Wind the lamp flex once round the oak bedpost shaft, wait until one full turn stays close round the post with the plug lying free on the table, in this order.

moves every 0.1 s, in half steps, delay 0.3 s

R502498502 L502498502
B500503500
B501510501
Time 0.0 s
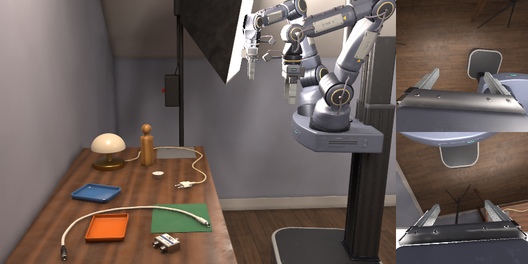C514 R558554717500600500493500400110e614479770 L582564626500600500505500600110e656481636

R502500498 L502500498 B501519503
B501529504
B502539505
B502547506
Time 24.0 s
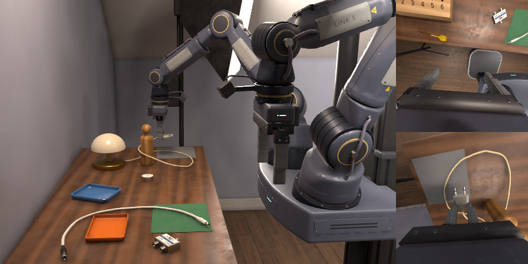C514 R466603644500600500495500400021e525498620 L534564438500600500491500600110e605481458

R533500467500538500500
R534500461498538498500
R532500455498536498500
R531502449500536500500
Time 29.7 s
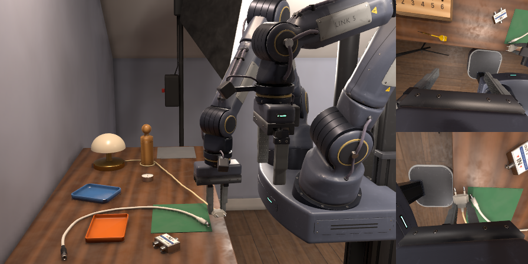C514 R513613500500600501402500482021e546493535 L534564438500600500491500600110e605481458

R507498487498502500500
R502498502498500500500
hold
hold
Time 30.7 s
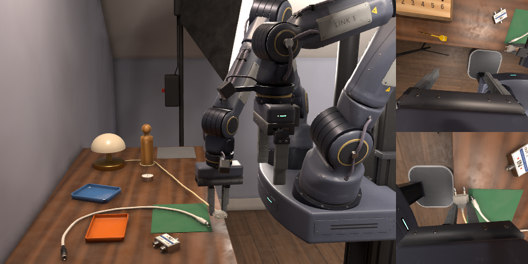C514 R513613499499600501401500483021e547493534 L534564438500600500491500600110e605481458

R472500540498534500500
R470500543498534500500
R470500545500534500500
R470500543500536500500
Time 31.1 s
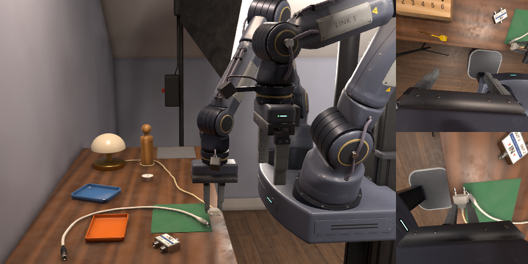C514 R509613504500600500400500501021e545493536 L534564438500600501491499600110e605481458

R468500543500536500500
R468500541500536500500
R468502539500534500500
R468502539500534502500
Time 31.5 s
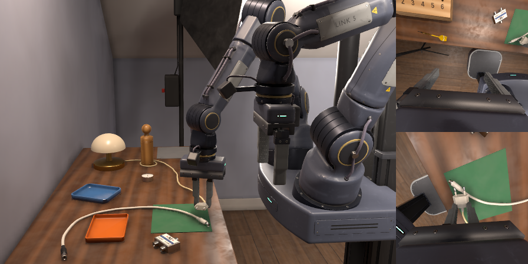C514 R502614513500600500404500527021e542492539 L534564438500600501491500600110e605481458

R466504539500536502500
R468504537500536500500
R466504537500536500500
R467504535500534500500
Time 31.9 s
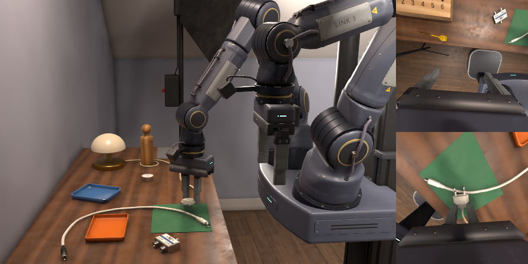C514 R494614522500600500414500551021e539493540 L534564438500600501491500600110e605481458

R465504533500534500500
R465506533500534502500
R465508533500536502500
R465506533500536500500
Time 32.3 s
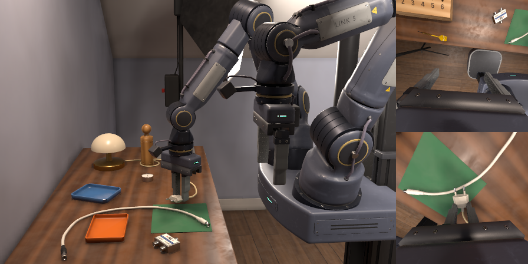C514 R487616529500600500430500572021e534495540 L534564438500600500491500600110e605481458

R467506533500534500500
R469508531500530502500
R471508525500528502500
R476508522500522500500e485520489
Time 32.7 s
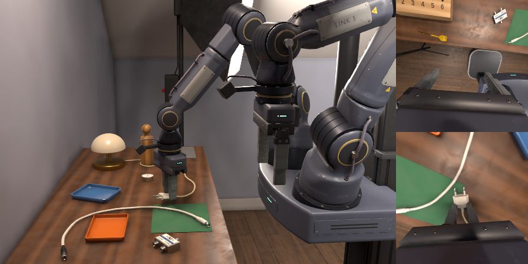C514 R479617536500600500452500588021e529498540 L534564438500600500491500600110e605481458

R478510518500518500500e485520487
R483510514500514500500e486516495
R487508511500510502500e488512499
Re494506499
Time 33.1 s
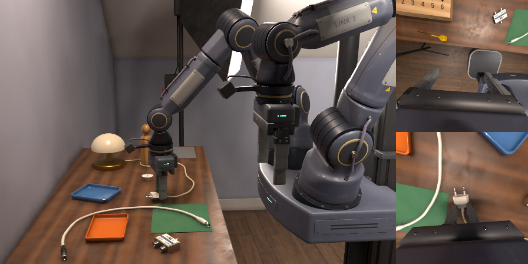C514 R474619540500600500467500594021e526501539 L534564438500600500491500600110e605481458

R498502504
hold
hold
R502498502500500500500
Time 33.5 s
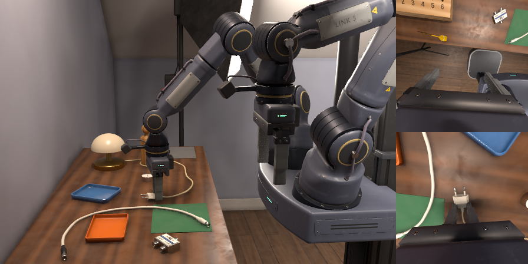C514 R471620541499600500473500596021e524504538 L534564438500600500491500600110e605481458

hold
R500500502
hold
R502498502
R502498502
hold
R502500502500500500500
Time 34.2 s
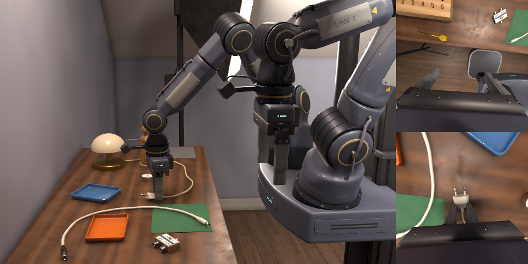C514 R471620541500600500473500596021e524504538 L534564438500600501491500600110e605481458

hold
R502500502500500500522
hold
hold
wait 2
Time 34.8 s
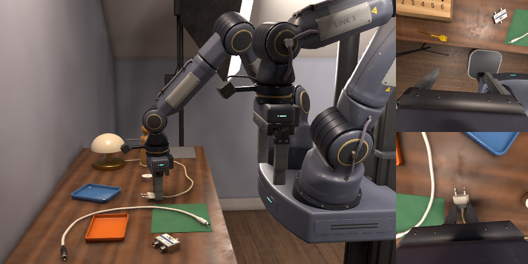C514 R471620541500600500473500596021e524504538 L534564438500600500491500600110e605481458

hold
R500492502
R500480502498500502500e515496491
R500462502e525488488
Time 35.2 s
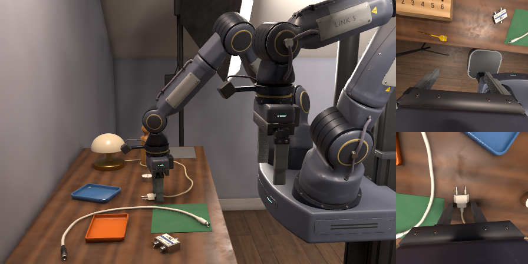C514 R471620541500600500473500596043e524504538 L534564438500600500491500600110e605481458

R502444500
R506426503500494500500
R512408503500488500500
R522404504500480500500
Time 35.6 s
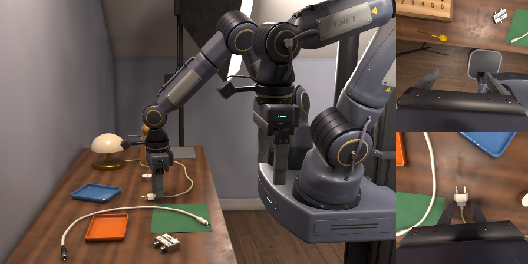C514 R471615541499600500473500596043e529501537 L534564438500600500491500600110e605481458

R532414505500470498500
R534432505500468498500
R532444503500470500500
R526460504502476500500
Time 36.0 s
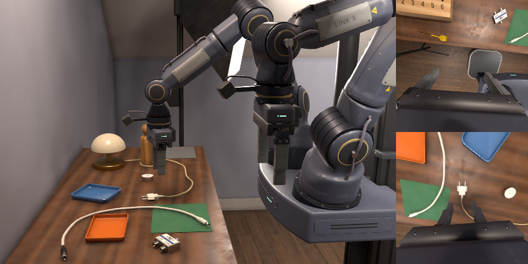C514 R474596542499600499462500593043e540490543 L534564438500600501491500600110e605481458

R518470504502482498500
R512482501500490498500
R506492501
hold
